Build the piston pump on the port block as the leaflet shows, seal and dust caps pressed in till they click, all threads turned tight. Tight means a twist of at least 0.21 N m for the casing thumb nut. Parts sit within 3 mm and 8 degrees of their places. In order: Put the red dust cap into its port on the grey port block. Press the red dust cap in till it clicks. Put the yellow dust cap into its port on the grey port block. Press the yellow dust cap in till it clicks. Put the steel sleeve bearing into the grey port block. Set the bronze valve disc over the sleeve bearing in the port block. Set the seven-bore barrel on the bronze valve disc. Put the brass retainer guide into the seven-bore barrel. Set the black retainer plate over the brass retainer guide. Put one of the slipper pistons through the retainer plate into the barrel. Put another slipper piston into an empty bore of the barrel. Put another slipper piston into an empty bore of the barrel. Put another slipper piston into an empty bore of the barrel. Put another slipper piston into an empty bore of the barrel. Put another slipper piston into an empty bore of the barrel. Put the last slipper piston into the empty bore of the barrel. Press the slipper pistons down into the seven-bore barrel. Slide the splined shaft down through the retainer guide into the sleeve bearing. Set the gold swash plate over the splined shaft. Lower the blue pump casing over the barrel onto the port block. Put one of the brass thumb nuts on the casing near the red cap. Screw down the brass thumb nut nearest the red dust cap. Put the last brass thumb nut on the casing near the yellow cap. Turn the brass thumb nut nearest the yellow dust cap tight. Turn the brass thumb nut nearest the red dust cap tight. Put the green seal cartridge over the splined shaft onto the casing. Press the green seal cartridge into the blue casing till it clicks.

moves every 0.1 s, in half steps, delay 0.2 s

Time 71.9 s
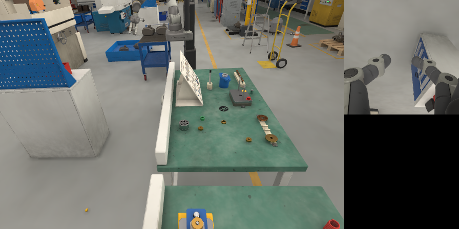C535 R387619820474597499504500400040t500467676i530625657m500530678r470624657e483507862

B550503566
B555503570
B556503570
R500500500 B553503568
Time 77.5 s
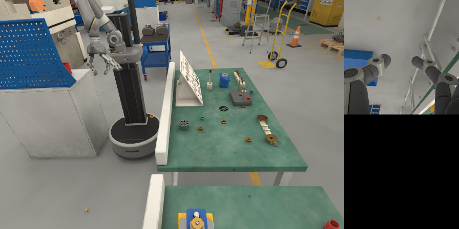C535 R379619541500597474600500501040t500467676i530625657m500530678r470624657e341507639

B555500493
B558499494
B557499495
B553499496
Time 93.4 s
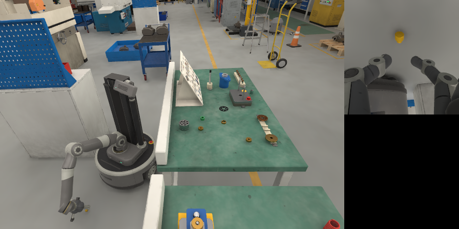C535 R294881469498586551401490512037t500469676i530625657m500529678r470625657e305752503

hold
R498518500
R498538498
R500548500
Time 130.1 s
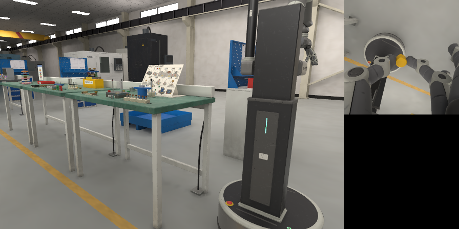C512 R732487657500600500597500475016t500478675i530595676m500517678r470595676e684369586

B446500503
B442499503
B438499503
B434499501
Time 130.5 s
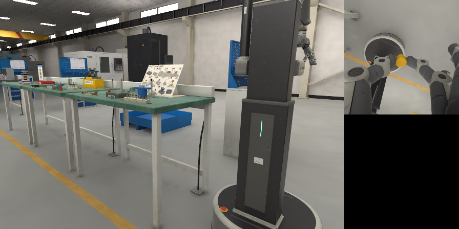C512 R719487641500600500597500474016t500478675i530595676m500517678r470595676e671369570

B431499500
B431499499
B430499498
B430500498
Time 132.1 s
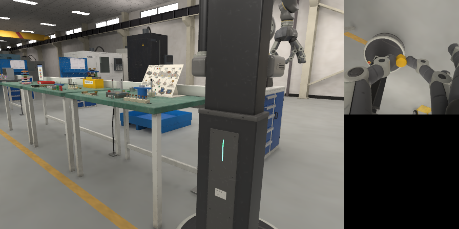C512 R654487564500600500596500474016t500478675i530595676m500517678r470595676e606369493

B496500494
B492500487
B486500480
B481500474
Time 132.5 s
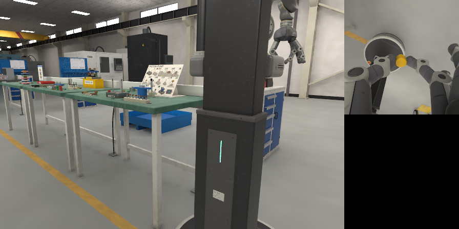C512 R653488562500600500596500473016t500478675i530595676m500517678r470595676e604369491

B477500469
B473500463
B469501457
R500498497 B465501451
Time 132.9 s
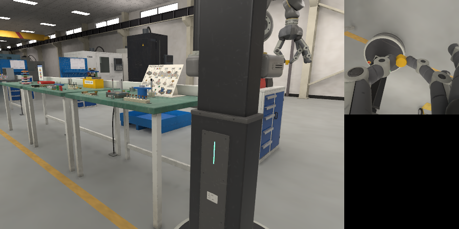C512 R655487550500600500594500466016t500478675i530595676m500517678r470595676e601369483

B460502446
B457502441
R499500498 B454502437
B451503433
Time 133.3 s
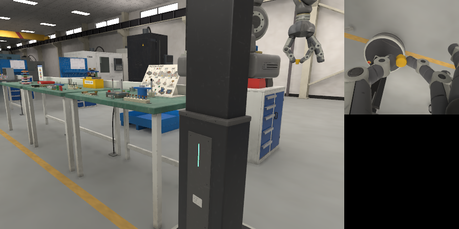C512 R656487525500600500588500453016t500478675i530595676m500517678r470595676e592369467

B447503428
B445504426
B443504423
B441504421
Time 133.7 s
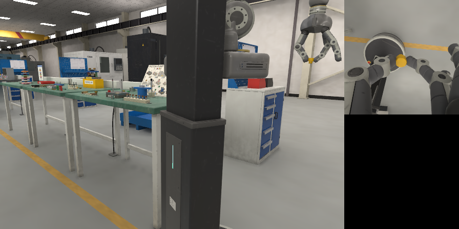C512 R650488491500600500577500436016t500478675i530595676m500517678r470595676e576369448

R500500500 B440504420
B439505417
B438505416
B438505417
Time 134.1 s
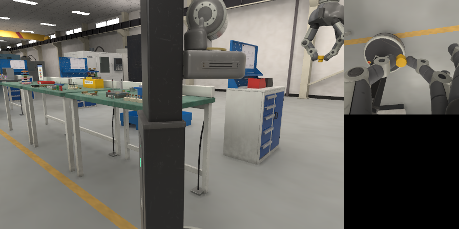C512 R635487454500600500559500419016t500478675i530595676m500517678r470595676e553369429

B439505418
B439505419
B440505420
B441505421
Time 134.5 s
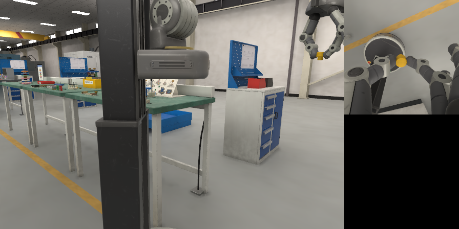C512 R609487419500600500536500407016t500478675i530595676m500517678r470595676e524369416

B443505424
B444504427
B447504430
B450504433
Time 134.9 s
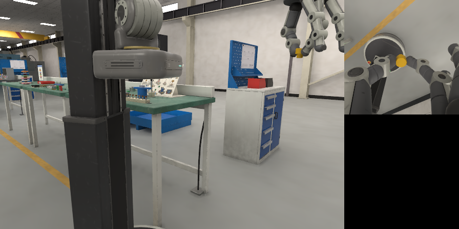C512 R577487393500600500512500401016t500478675i530595676m500517678r470595676e493369411

B452504436
R501500502 B455503442
B459503447
B464503451
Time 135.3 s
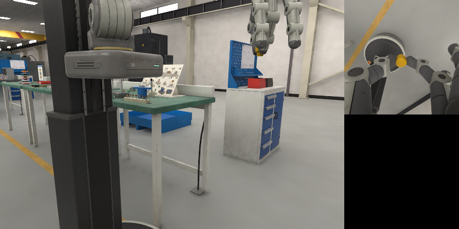C512 R545488377500600500491500400016t500478675i530595676m500517678r470595676e467369413

B468502457
B472502465
B475502470
R501500502 B480502476
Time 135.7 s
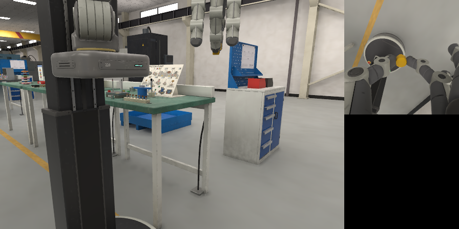C512 R520487370500600500475500403016t500478675i530595676m500517678r470595676e448369418

B485501483
R504500502 B490501489
B494501493
hold
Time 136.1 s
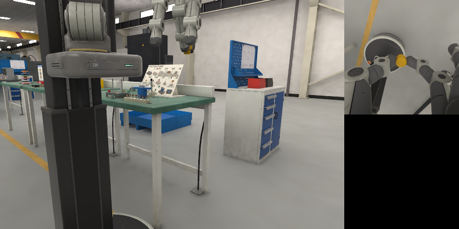C512 R506487369500600500467500406016t500478675i530595676m500517678r470595676e439369423

hold
hold
hold
hold
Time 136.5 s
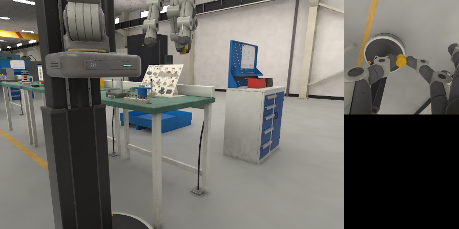C512 R504487370500600500466500406016t500478675i530595676m500517678r470595676e437369424

hold
hold
hold
B499500500
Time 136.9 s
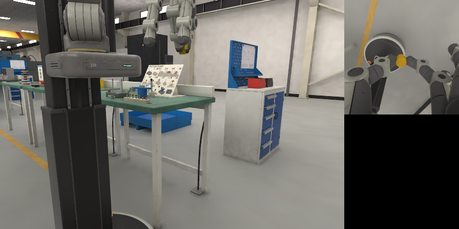C512 R504487369500600500466500406016t500478675i530595676m500517678r470595676e437369423

B496500500
B490500501
B484500503
B479500506
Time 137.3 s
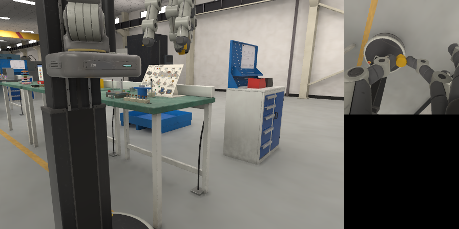C512 R503487369500600500466500406016t500478675i530595676m500517678r470595676e437369424

B475500507
B470499507
B464499508
B459499507
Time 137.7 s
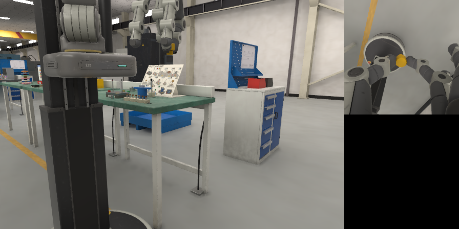C512 R496487375500600500465500406016t500478675i530595676m500517678r470595676e430369430

B455499506
B451499506
B447498505
B443498505
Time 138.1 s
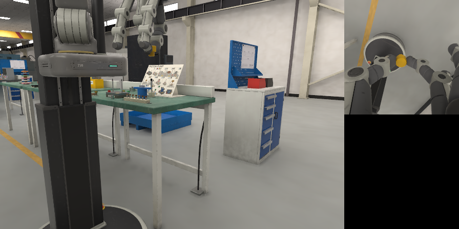C512 R484487388500600500465500406016t500478675i530595676m500517678r470595676e418369443

B440498502
B437498500
B435499499
B432499498
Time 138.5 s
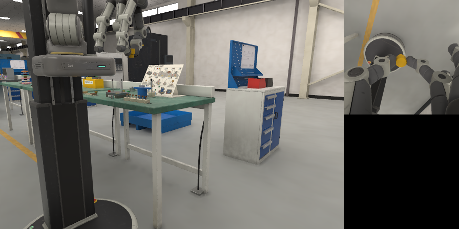C512 R468487407500600500466500406016t500478675i530595676m500517678r470595676e401369460

B430499499
B429499499
B427499498
Rt500511496m500478490 B426499498
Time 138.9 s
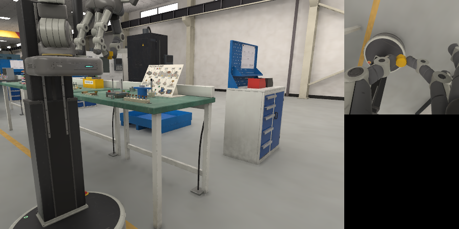C512 R447487428500600500466500406016t500478675i530595676m500517678r470595676e380369481

B427499498
B427499498
B427499498
B428500498
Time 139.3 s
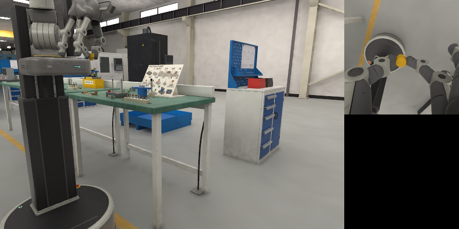C512 R425487451500600500467500406016t500478675i530595676m500517678r470595676e358369504

B429500498
B431500500
B433499501
B436500500
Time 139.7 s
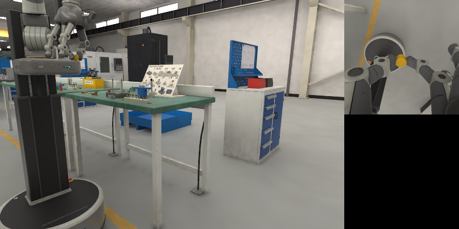C512 R402487473500600500466500406016t500478675i530595676m500517678r470595676e335369527

B439500498
B442500499
B445500500
B448500500
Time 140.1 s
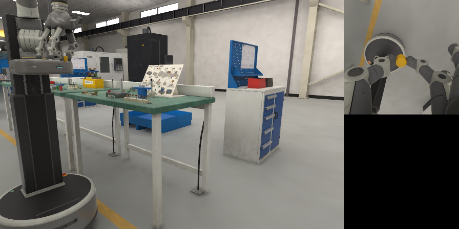C512 R382487493500600500466500406016t500478675i530595676m500517678r470595676e315369547

B453500500
B457500500
B461500500
B466500500
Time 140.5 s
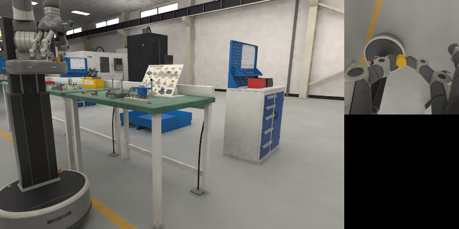C512 R365487510500600500466500406016t500478675i530595676m500517678r470595676e299369563

B472500500
B477500500
B482500500
B487500501
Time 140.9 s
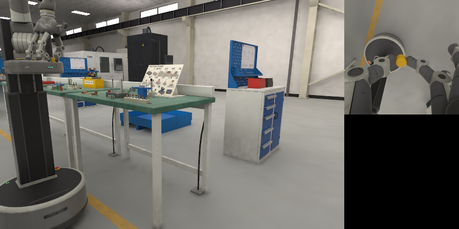C512 R355487520500600500466500406016t500478675i530595676m500517678r470595676e288369574

B492500501
B497500502
B500500507
B501500515
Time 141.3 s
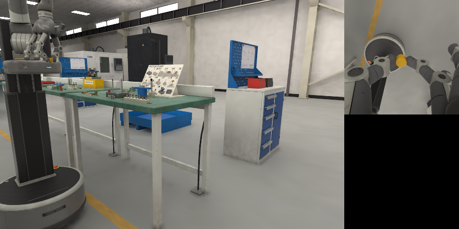C512 R350487525500600500466500406016t500478675i530595676m500517678r470595676e283369578

B500500523
B500500531
R501500502 B500500538
R501500502 B500500545
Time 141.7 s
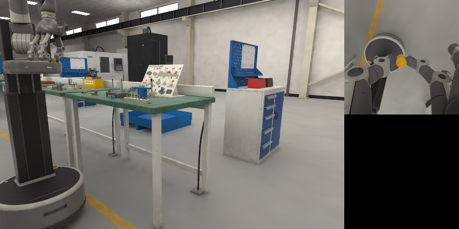C512 R354487528500600500470500405016t500478675i530595676m500517678r470595676e285369579

B500500551
B500500557
B500500563
R501500502 B500500568
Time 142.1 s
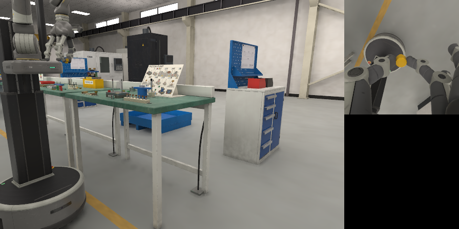C512 R365487541500600500483500401016t500478675i530595676m500517678r470595676e289369583

B500500572
B500500575
B500500578
B500500581
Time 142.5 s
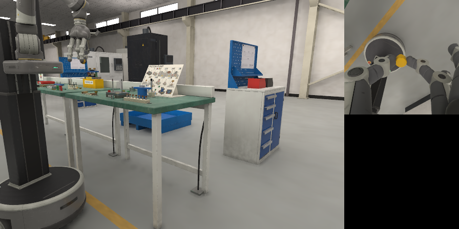C512 R378487564500600500503500400016t500478675i530595676m500517678r470595676e295369590

B500500581
B501499581
B501499582
B500499581
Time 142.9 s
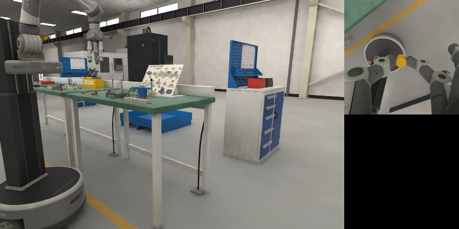C512 R386487594500600500527500404016t500478675i530595676m500517678r470595676e300369599

B500499578
B500499574
B500499571
B500499566
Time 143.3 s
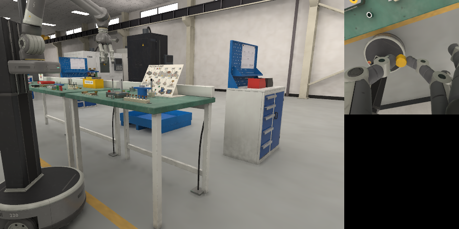C512 R387487626500600500550500413016t500478675i530595676m500517678r470595676e303369609

B500499561
B500499556
B501499550
B501499543
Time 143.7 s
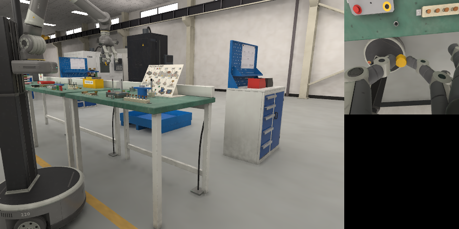C512 R382487652500600500567500426016t500478675i530595676m500517678r470595676e303369618

R502500499 B500499535
B500499527
B501499519
R502500499 B501499512
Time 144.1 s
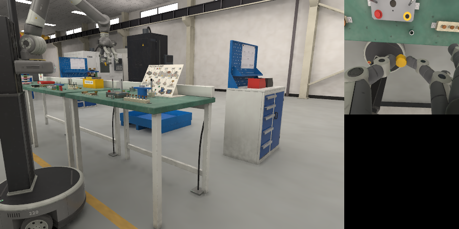C512 R376487668500600500576500435016t500478675i530595676m500517678r470595676e302369624

R503500497
hold
hold
hold
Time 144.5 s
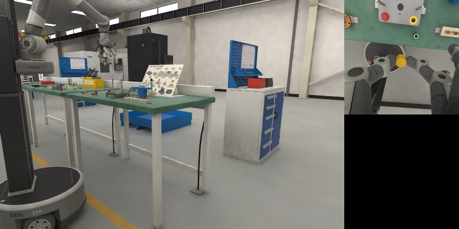C512 R375487673500600500579500438016t500478675i530595676m500517678r470595676e302369626

hold
hold
R511520504500506500500 B500500500
R524542506500512500500
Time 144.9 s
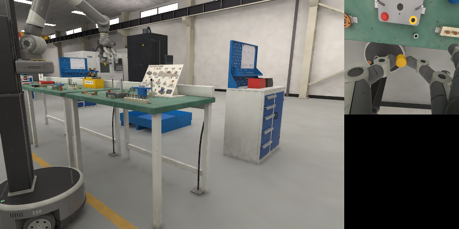C512 R375487672500600500579500438016t500478675i530595676m500517678r470595676e302369626

R537562510500522500500
R544574512500530500500
R544582515500534500500
R544584515500534497500
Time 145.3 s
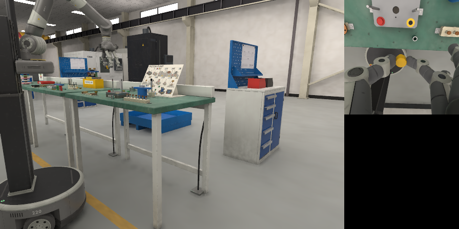C512 R379495673500600500572500431016t500478675i530595676m500517678r470595676e311373627

R542584512500532497500
R537584510502526499500
R532588510502516499500e562550518
R524588506e555548516
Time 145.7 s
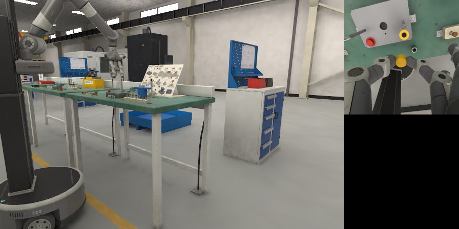C512 R389514677499600500553500415016t500478675i530595676m500517678r470595676e328382632

R513572503e540538513
R504552502500500497500e526526509
R500526500
R500508500
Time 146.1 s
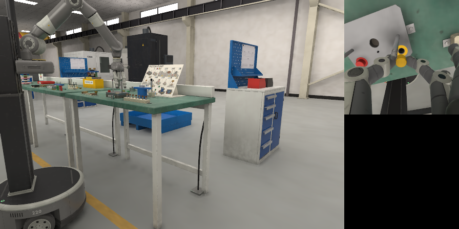C512 R394532678499600500547501412016t500478675i530595676m500517678r470595676e340392635

hold
hold
R497510497
R495518497
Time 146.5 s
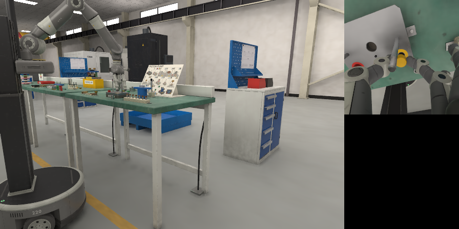C512 R394536678500600500547500412016t500478675i530595676m500517678r470595676e342394636

R495514497
R499504498
hold
hold
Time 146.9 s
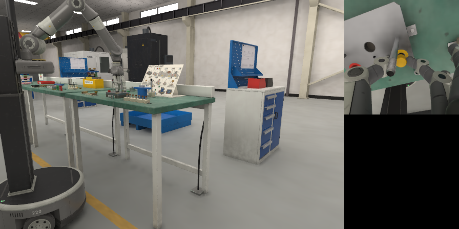C512 R393538678500600500547500412016t500478675i530595676m500517678r470595676e342395636

R500510500
R500518500
R500514500
hold
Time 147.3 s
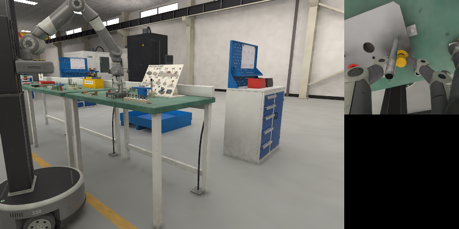C512 R393540678500600500547500412016t500478675i530595676m500517678r470595676e343395637

hold
hold
hold
hold
